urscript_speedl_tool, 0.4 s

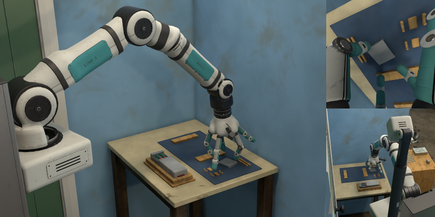R 189 783 1560, 9 99 7, -70 2 71, 68, tips 0 -42 147, 110 -36 132, 25 34 147, -24 34 147, -109 -35 133. Camera 828, -2 36 93, 100 4 0

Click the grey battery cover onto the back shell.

speedl(in_tool([0.000, 0.000, 0.052, -0.04, 0.24, 0.00]), a=5)
rq_move(145)
set_thumb([0.000, 0.000, 0.000])
set_index([0.000, 0.000, 0.000])
set_middle([0.000, 0.000, 0.000])
set_ring([0.000, 0.000, 0.000])
set_little([0.000, 0.000, 0.000])
